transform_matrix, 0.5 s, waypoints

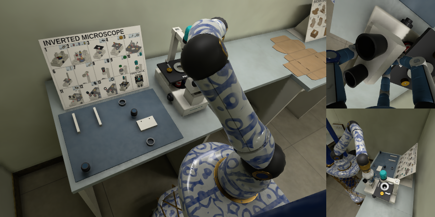R 472 -79 168, 0 0 -100, 100 2 0, 41, tips 0 -44 146, 7 19 139, -7 19 140. Base. Camera 11 409 754, 50 -37 -78, -44 -89 14
matrix: -0.024 1.000 -0.001 0.472 1.000 0.024 0.001 -0.079 0.001 0.000 -1.000 0.168; gripper: 0.041; thumb: 0.000 -0.044 0.146; index: 0.007 0.019 0.139; middle: -0.007 0.019 0.140
base: 0.000 0.000 0.000

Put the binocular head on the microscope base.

matrix: -0.024 0.999 -0.041 0.470 1.000 0.023 -0.008 -0.079 -0.007 -0.041 -0.999 0.147; gripper: 0.026; thumb: 0.000 -0.005 0.133; index: -0.003 -0.002 0.129; middle: 0.004 -0.002 0.129
